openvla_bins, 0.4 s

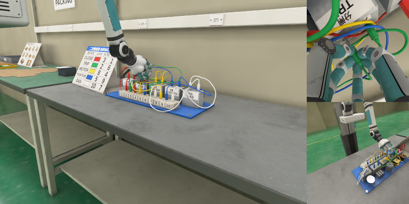R -33 -156 1100, 48 32 82, 32 -93 17, 14, tips 0 -22 144, 11 -4 147, 8 9 146, -7 8 146, -10 -4 147. Camera 302, 2 -96 -29

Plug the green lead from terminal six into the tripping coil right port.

128 134 130 128 128 128 25 128 128 128 128 128 128 128 128 128 128 128 128 128 128 128
